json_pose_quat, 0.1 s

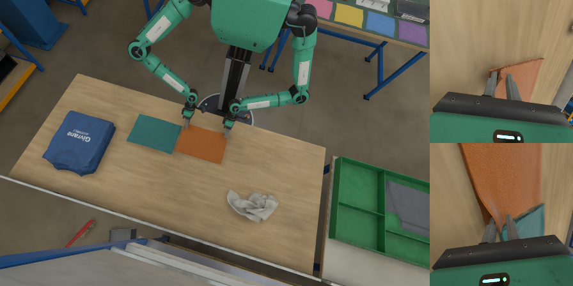R 447 -196 831, 58 1 -81, 81 1 58, 20. L 430 67 830, 58 1 -82, 81 -10 57, 20. Base. Camera 1034 64 2123, -38 -4 -93, -28 96 8
{"right": {"position": [0.447, -0.196, 0.831], "rotation": [0.214, 0.670, 0.676, 0.219], "gripper": 0.020}, "left": {"position": [0.430, 0.067, 0.830], "rotation": [0.200, 0.706, 0.640, 0.227], "gripper": 0.020}, "base": [0.000, 0.000, 0.000]}

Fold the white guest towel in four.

{"right": {"position": [0.446, -0.196, 0.835], "rotation": [0.215, 0.670, 0.676, 0.219]}, "left": {"position": [0.428, 0.067, 0.833], "rotation": [0.200, 0.706, 0.640, 0.228]}}
